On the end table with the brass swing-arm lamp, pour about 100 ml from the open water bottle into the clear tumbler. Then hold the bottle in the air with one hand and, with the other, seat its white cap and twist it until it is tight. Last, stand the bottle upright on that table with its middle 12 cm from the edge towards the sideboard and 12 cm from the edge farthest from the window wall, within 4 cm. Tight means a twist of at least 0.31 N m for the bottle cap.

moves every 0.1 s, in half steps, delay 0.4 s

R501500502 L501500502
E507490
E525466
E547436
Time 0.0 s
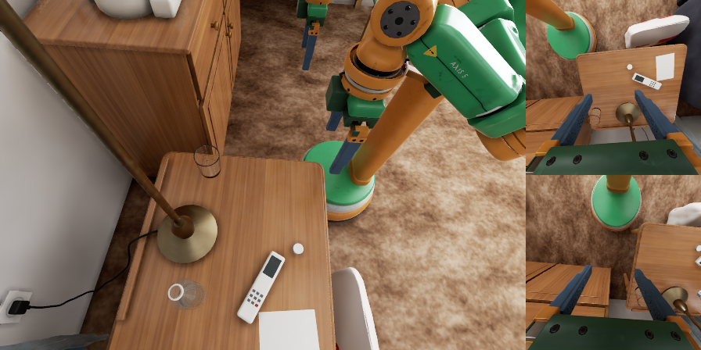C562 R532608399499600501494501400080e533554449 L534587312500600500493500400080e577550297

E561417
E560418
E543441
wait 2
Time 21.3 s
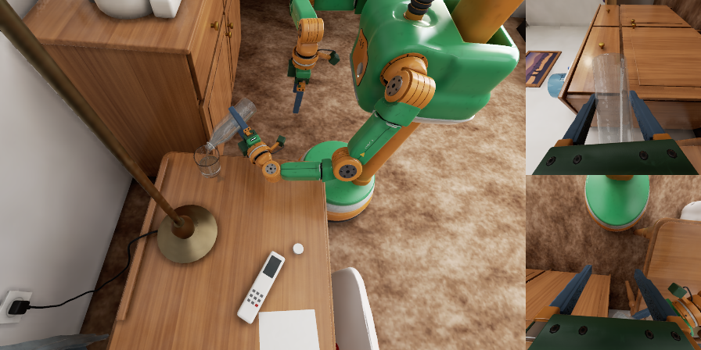C562 R532649399500600501494501400080e533595449 L480650385448496585508599509058e561638334

L504526505477500518500
L505530503472500522500
L502532501470500526497
R500500500499498502500 L501530498468500525500
R494498491495492508500 L499524494469502523500
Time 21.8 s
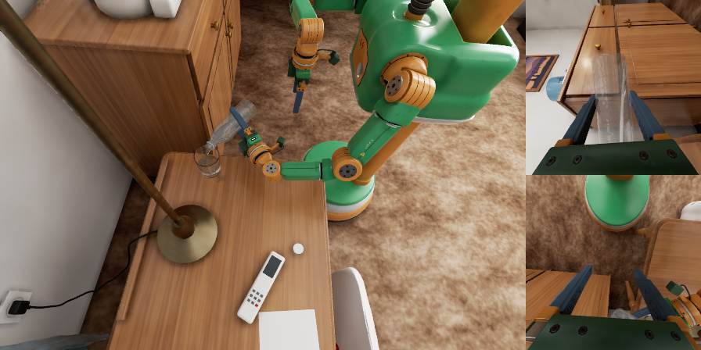C562 R532649399500600501494501400080e533595449 L481653386448499585503600503058e561638334

R484494481490484520500 L496518491471502524500
R473490471485476531500 L497514486471500524500
R467488463482468536500 L502508482470500526500e508496479
R464486459478464538500 L509502478471502524500e515496472
R464484456477464540500 L514496473471502524500
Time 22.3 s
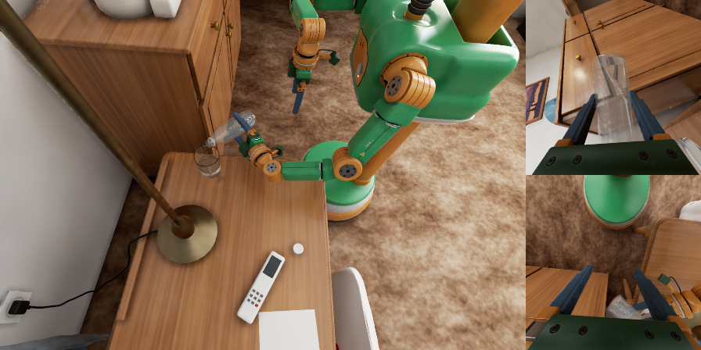C562 R530648398495600498498498400080e533595449 L480661385447511584480595475058e561638334

R464484456478464543500 L516492470472504525500
R464482456478464543500 L518492467472504525500
R466482456477464540500 L518492467472504525500
R466480456477464540500 L516490467472502525500
R468480457478464543500 L516490467472502525500
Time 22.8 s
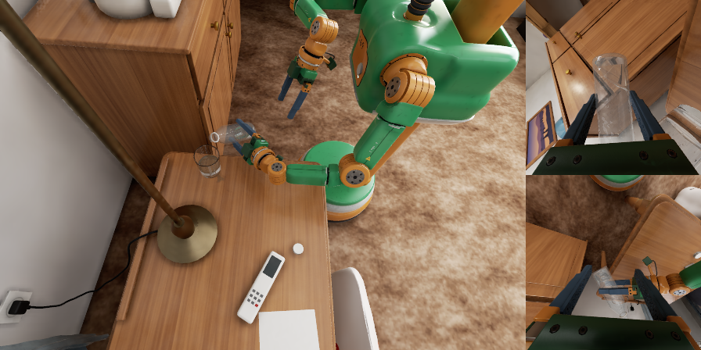C562 R521645387466591475531486406080e533595451 L482662379443521580460577451058e565638329

R469480455478464543500 L517490468472504525500
R471480456477466540500e513524525 L517490468472504525500
R474480462479468537500 L516492467472504525500
R480484471484474530500 L517492466472504525500
R487490480488482523500 L516490467472502525500
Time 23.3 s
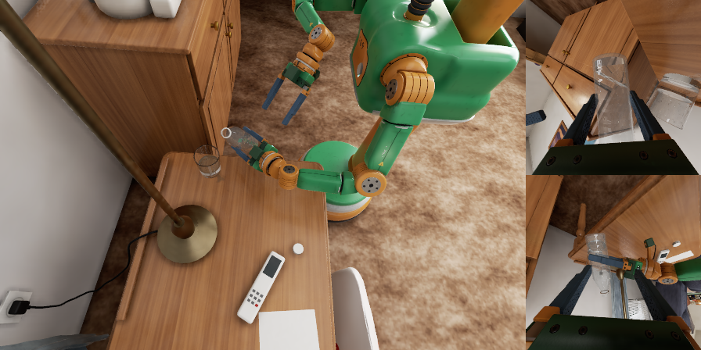C562 R512640374449566445566488426080e535599457 L486660370440529574443550435058e572635321

R494494491493490512500 L517490468474502524500
L515492472475504522500
L512494477479504518500
L508494484486502515500
L505496492493500507497
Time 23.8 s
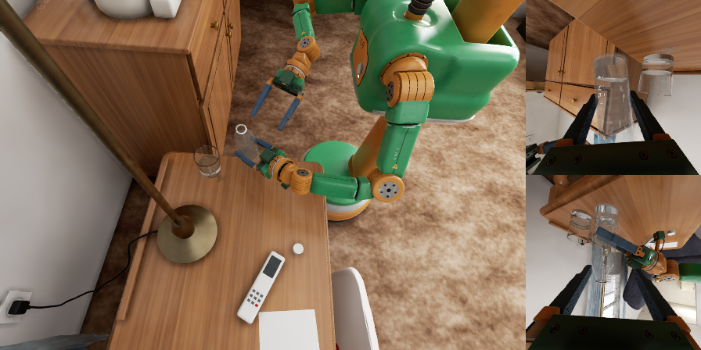C562 R506636366450543425583500445080e538605461 L491658360434533568434517427058e580632316

hold
hold
hold
hold
hold
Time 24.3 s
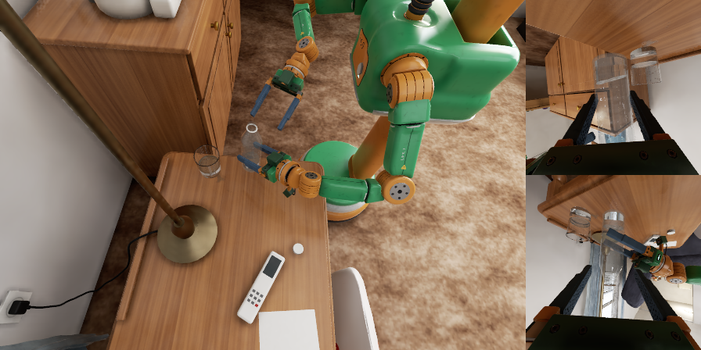C562 R506636366451542424584500445080e538605462 L493657355431534564431498427058e585631315

hold
R502498501
hold
hold
hold
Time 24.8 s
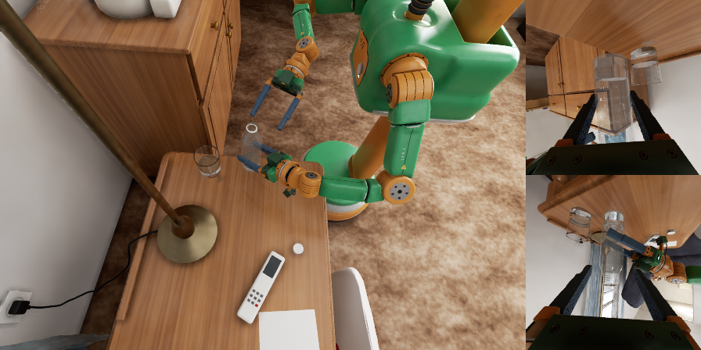C562 R506636366450542424584500445080e538605462 L493657355431534564431499427058e585631315

hold
hold
hold
hold
hold
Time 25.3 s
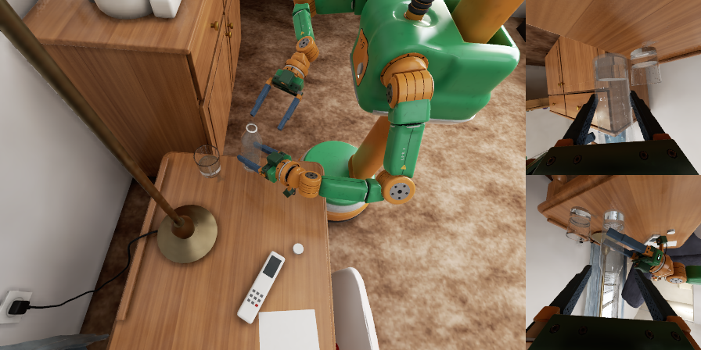C562 R506636366450542424584500445080e538605462 L493657355431534564431499427058e585631315

R490512486501502503500
R474524470501502506500
R467530458
R466530453
R465528450
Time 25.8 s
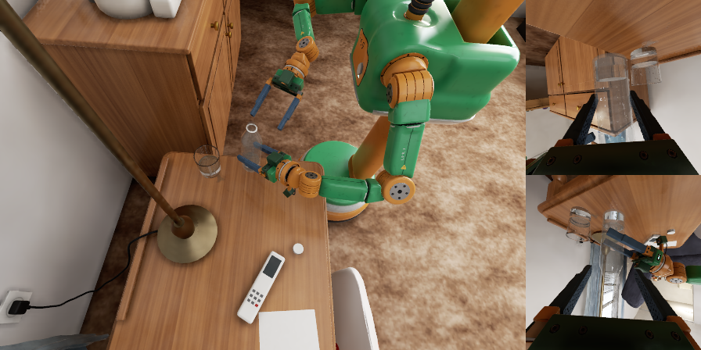C562 R506636366450542424584500445080e538605462 L493657356431534564431499427058e585631315

R468528449500500500497
R473524457
R478518467502502501497
R489510484500502500497
R498502496499500502497
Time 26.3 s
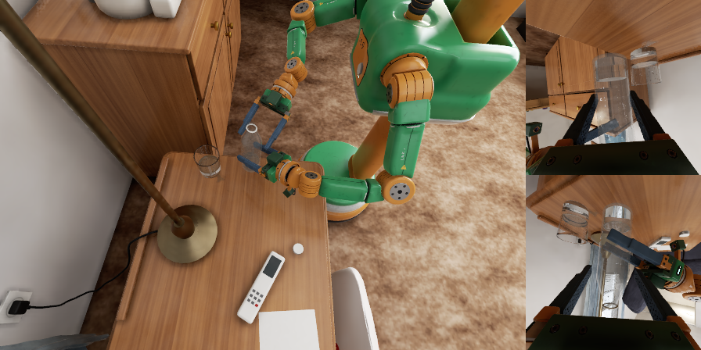C562 R496644353449542425583502445080e537610449 L493657355431534564431499427058e585631314

R501498503499500502497
R502498501500500500497
R502500501500500500497
R502500501500500500497
R502498501500500500497
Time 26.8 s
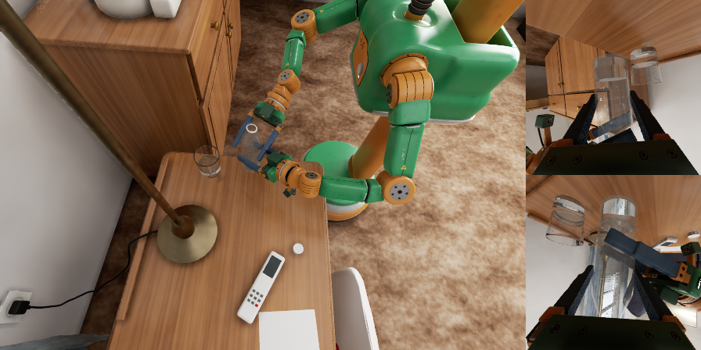C562 R492648347449542425583503444071e537612440 L493657355431534564431499427058e585631314

R502498501500500500497
R502498501500500500497
R502500501500500500497
R502500501500500500497
hold
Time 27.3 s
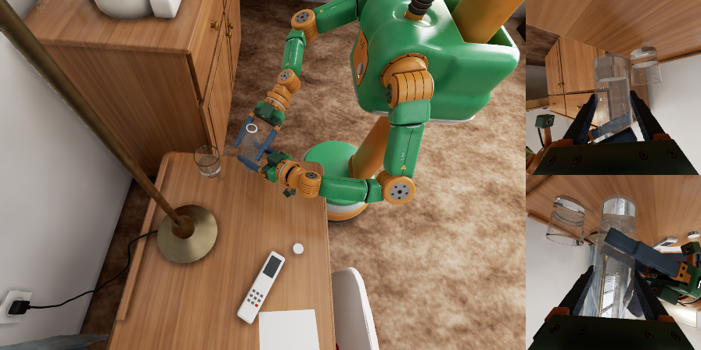C562 R492648347449542425583502444064e537611440 L493657355431534564431499427058e585631315

R502498501499500502497 L502498501499500502500
R502498501499500502497
R502500501500500500497
R502500501500500500497
hold
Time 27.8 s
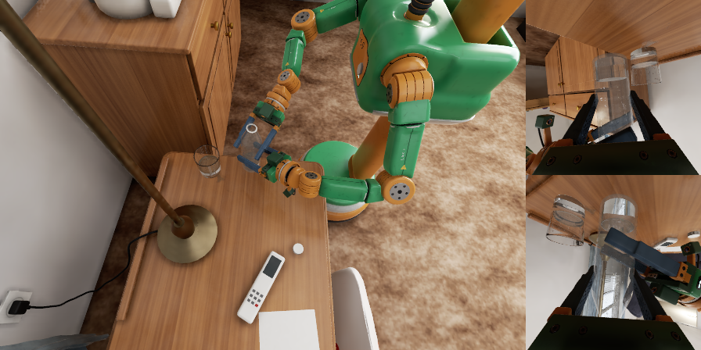C562 R492648347449542425583502444062e537611440 L493657355431534564431499427058e585631315

R502498501500500500497
hold
hold
R502500501500500500497 L502500501500500500521
hold
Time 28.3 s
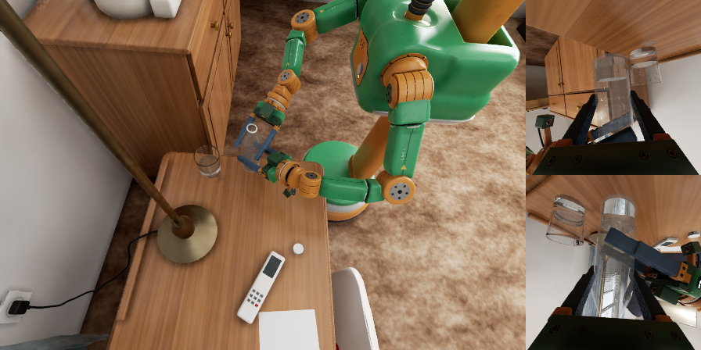C562 R492648347449542425583503444061e537612440 L493657355431534564431498427059e585631315

R502498501500500500497
R502498501500500500497
R503498502500500500497 L504496500
R503498502500500500497 L518490486
R501498503500500500497 L536482468
